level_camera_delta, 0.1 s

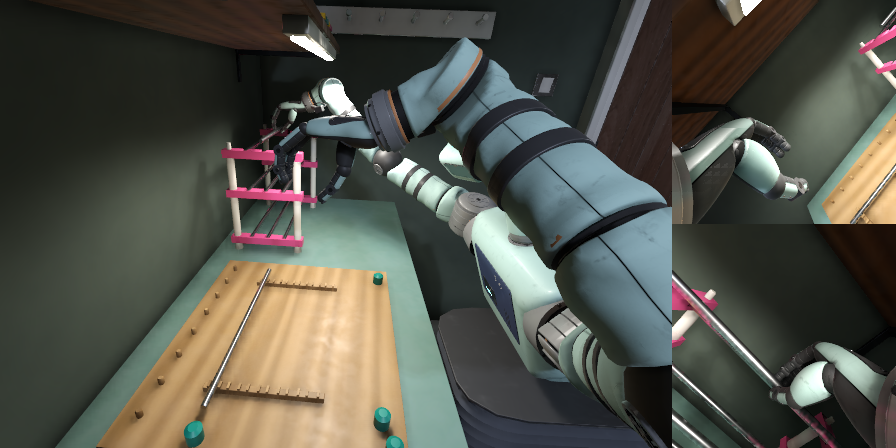R -180 164 1067, -41 91 3, -91 -41 6, 8, tips 12 32 105, 18 53 106, 4 52 105. L -35 126 388, -41 90 10, 88 43 -21, 40, tips 13 -11 105, 17 -64 105, 4 -65 106. Base. Camera 512, 2 42 91, 100 -4 0

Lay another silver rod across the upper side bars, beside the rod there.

R500512500500499500492t500506498i500497499m500496498 L500500500500500500501t500500500i500499501m500500500 B500500500
